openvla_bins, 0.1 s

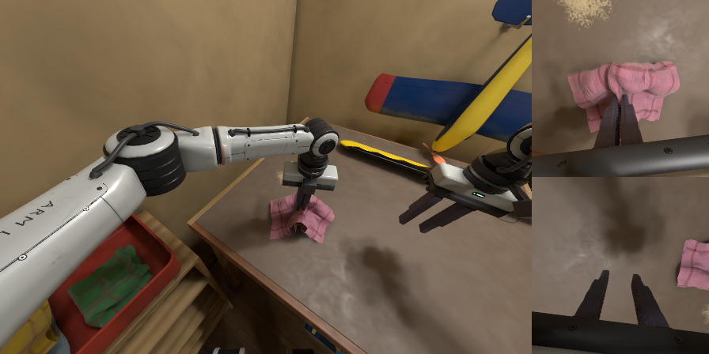R 379 117 451, -13 66 74, -90 -39 19, 39. L 110 91 556, 1 66 75, 99 11 -10, 4. Base. Head 0 45. Camera 1314, 0 -71 -71

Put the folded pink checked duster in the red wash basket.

128 128 128 128 128 128 77 125 117 117 128 128 126 2 128 128 128 128 128
